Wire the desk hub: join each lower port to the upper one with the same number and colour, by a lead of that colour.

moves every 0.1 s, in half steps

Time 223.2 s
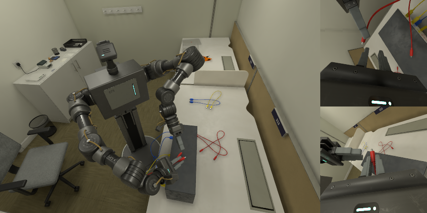C545 R511683336566539564544550425012e412646337 L513682351527572436475569568028e533598429

L533562566540468551500e549522539
L533562568538468551500
L526560569539468549500
L520558570538470551500
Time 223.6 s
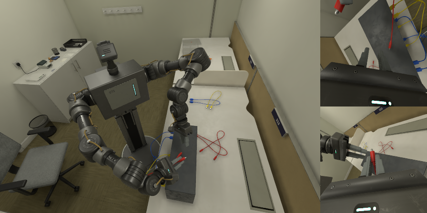C545 R511683336566539564544550425012e412646337 L519694364509592462442536573028e543603437

L513556566540476553500
L503562552535484548500
L490574527525492536500
L482578506514498521500
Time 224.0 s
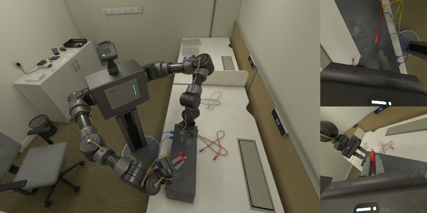C545 R511683336566539564543550425012e412646337 L520704373486597480429505570028e551614440

L481568494506500509500
L487548493
L495524497
L500506500498500500500e498498498
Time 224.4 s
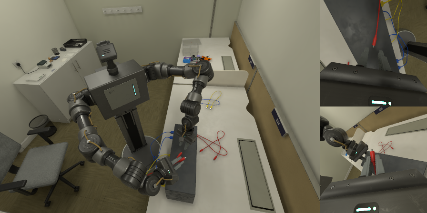C545 R511683336566539564544550425012e412646337 L517715372482597483429499570028e551622437

L502498500
hold
hold
L495522495
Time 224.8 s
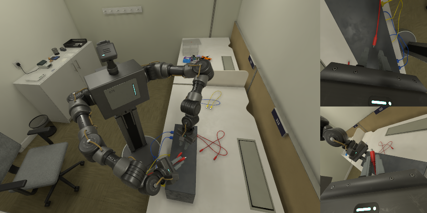C545 R511683336566539564544550425012e413646337 L518715372482597482429500570028e551621437

L489544494
L486564491
L486566491
L488562491
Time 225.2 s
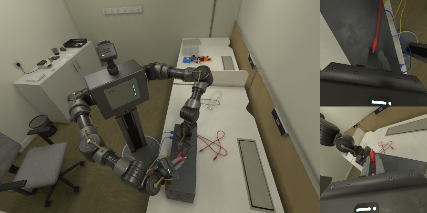C545 R511683336566539564544550425012e412646337 L515726370482597482429500570028e550628432

L490548492
L495528495
hold
L500500500500500500500
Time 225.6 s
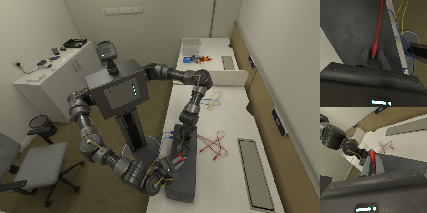C545 R511683336566539564544550425012e412646337 L514731369482597482429500570028e549633430

hold
hold
L500500500500500500472
hold
hold
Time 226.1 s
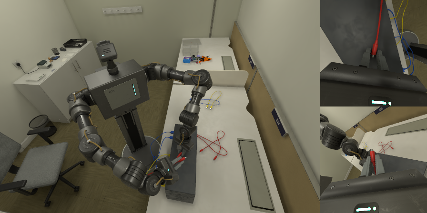C545 R511683336566539564544550425012e412646337 L514731369482597482429500570019e549633430

hold
hold
hold
L500486500
L500464500
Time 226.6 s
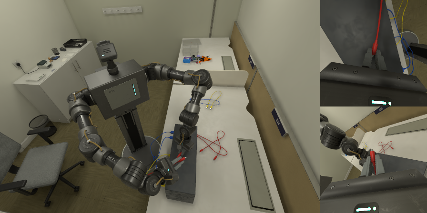C545 R511683336566539564544550425012e412646337 L514730369482597482429500570012e549632430

L500436500
L500418502
L492422510503496513500e506452528
L484442525509490535500e528486549
